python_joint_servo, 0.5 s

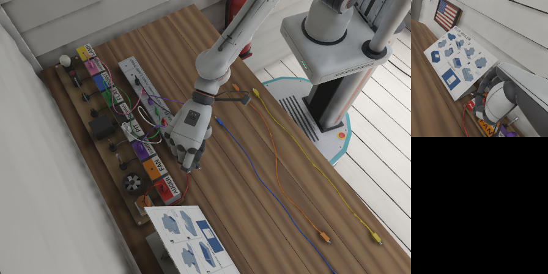R joints -21 32 97 -79 -24 81, 712 377 161, 18 27 -94, 70 64 32, 0, tips 25 51 154, 27 80 157, 9 64 89, -15 61 80, -31 59 72. Torso joints 582. Base. Camera 808 773 1119, -15 -44 -89, -94 34 0
arm.servo_j([-0.370, 0.559, 1.691, -1.379, -0.426, 1.417])
arm.gripper.move(0.000)
arm.move_thumb(0.025, 0.051, 0.154)
arm.move_index(0.027, 0.080, 0.157)
arm.move_middle(0.009, 0.064, 0.089)
arm.move_ring(-0.015, 0.061, 0.080)
arm.move_little(-0.031, 0.059, 0.072)
torso.move(0.582)
base.move(0.000, 0.000, 0.000)

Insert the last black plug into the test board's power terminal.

arm.servo_j([-0.210, 0.605, 1.634, -1.340, -0.608, 1.037])
arm.move_thumb(0.029, 0.076, 0.141)
arm.move_index(0.031, 0.055, 0.141)
arm.move_middle(0.009, 0.064, 0.090)
arm.move_ring(-0.014, 0.062, 0.080)
arm.move_little(-0.031, 0.059, 0.073)
